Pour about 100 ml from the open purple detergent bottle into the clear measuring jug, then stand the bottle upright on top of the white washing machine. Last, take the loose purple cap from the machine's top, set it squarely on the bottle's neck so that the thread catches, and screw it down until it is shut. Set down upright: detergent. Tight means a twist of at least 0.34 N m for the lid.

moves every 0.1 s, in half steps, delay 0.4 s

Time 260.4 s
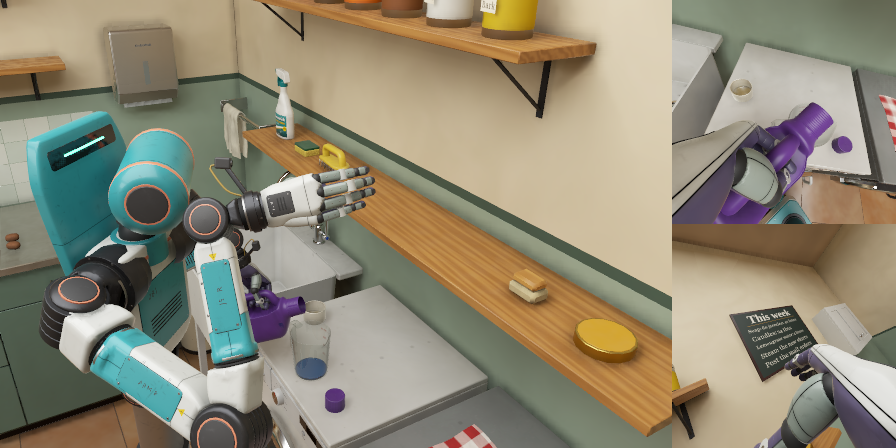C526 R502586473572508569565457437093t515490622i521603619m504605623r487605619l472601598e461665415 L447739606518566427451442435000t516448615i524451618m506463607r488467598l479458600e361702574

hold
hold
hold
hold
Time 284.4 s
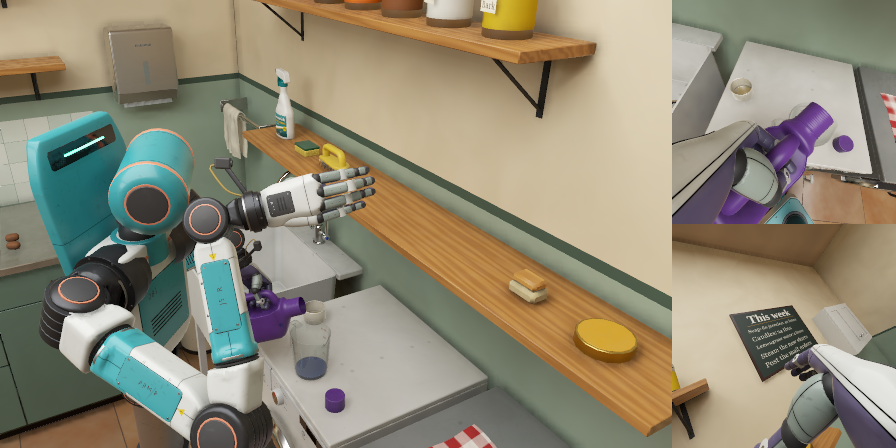C526 R502586473572508569565457437093t515490622i521603619m504605623r487605619l472601598e461665415 L447739606517567427452441435000t516448615i524451618m506463607r488467598l479458600e361702575

hold
hold
hold
hold
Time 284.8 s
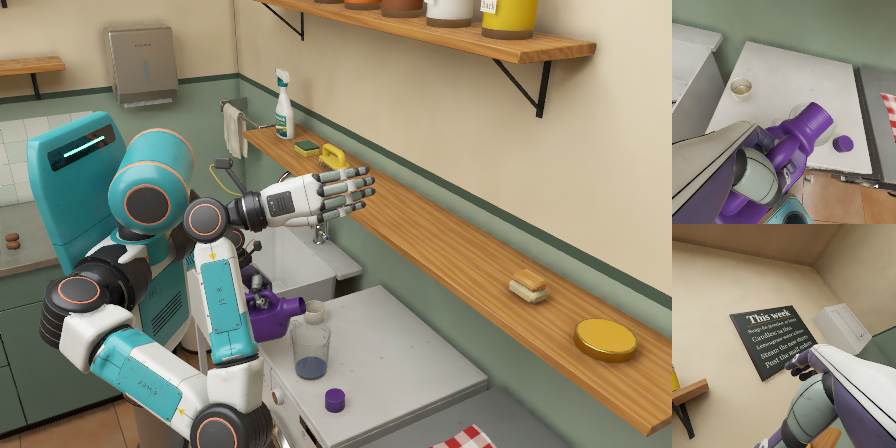C526 R502586473572508569565457437093t515490622i521603619m504605623r487605619l472601598e461665415 L447739606517567427452441435000t516448615i524451618m506463607r488467598l479458600e361702575

hold
hold
hold
hold
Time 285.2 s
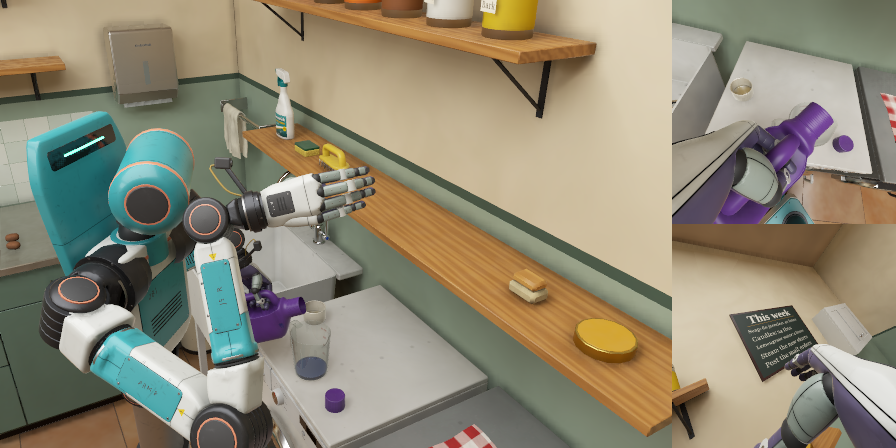C526 R502586473572508569565457437093t515490622i521603619m504605623r487605619l472601598e461665415 L447739606517567427452441435000t516448615i524451618m506463607r488467598l479458600e361702575

hold
hold
hold
hold
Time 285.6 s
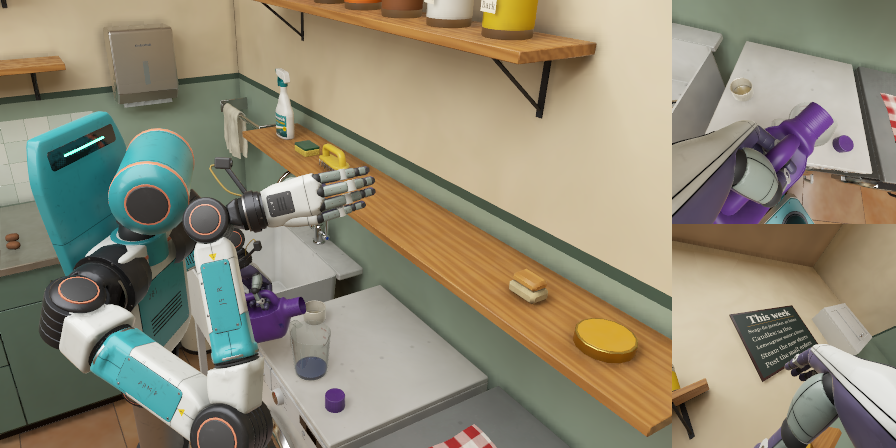C526 R502586473572508569565457437093t515490622i521603619m504605623r487605619l472601598e461665415 L447739606517567427452441435000t516448615i524451618m506463607r488467598l479458600e361702575

hold
hold
hold
L492474499504498499500
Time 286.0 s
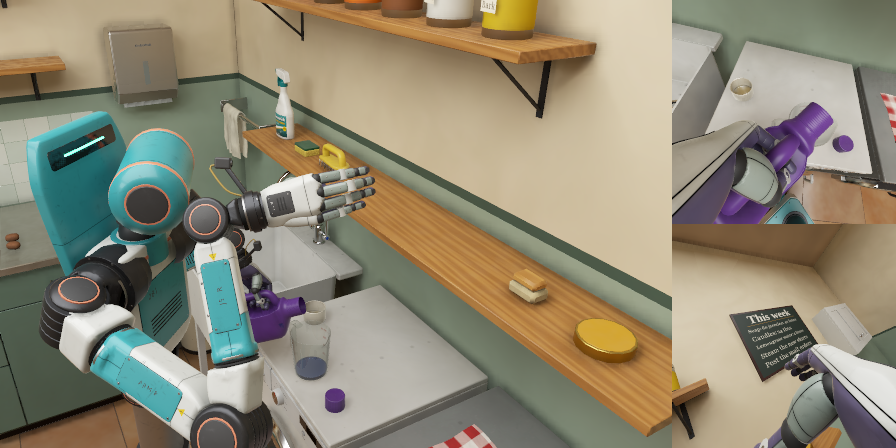C526 R502586473572508569565457437093t515490622i521603619m504605623r487605619l472601598e461665415 L447739606517567427452441435000t516448615i524451618m506463607r488467598l479458600e361702575

L486458498504498488500
L480442497505498483500e462468484
L476432498504496476500e445446489
L480430501504494474500e443438490
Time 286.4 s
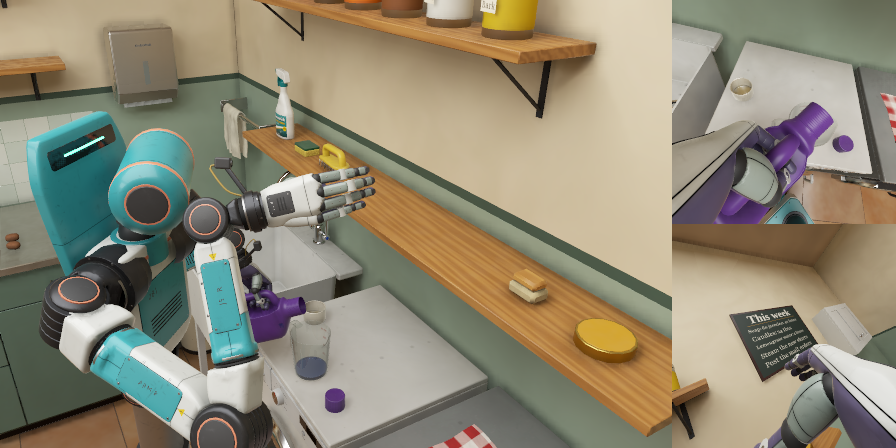C526 R502586473572508569565457437093t515490622i521603619m504605623r487605619l472601598e461665415 L447739606517567427452442435000t516448615i524451618m506463607r488467598l479458600e361702575

L489436504503494472500e453444492
L501444508503494472500e466458494
L510452514502492474500l505507494e480476497
L521458520502492474500e491490503
